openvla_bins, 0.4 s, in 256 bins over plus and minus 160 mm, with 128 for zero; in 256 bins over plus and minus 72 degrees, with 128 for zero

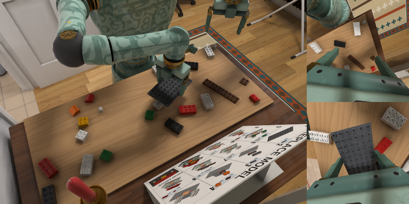R 64 -62 774, -1 57 82, 77 53 -36, 94. L 270 -282 799, 1 57 82, 99 11 -9, 110. Base. Camera 1470, 0 -57 -82

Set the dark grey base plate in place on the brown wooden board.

153 122 168 128 143 150 196 128 128 128 128 128 128 255 128 128 128
